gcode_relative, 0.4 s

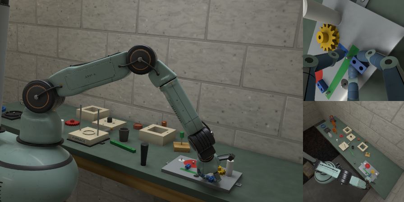R 367 -532 35, 62 -3 -78, -78 4 -62, 23, tips 0 -26 147, 15 7 147, -15 8 147. Base. Camera -798 -892 606, 84 49 -23, 51 -86 7

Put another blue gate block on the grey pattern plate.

G91 G1 X-1.6 Y-0.1 Z2.1 A-0.2 B-2.0 C1.0 S26.5
M100 (thumb) 0.0 2.2 0.0
M100 (index) 3.3 0.6 0.4
M100 (middle) -4.5 2.1 0.4
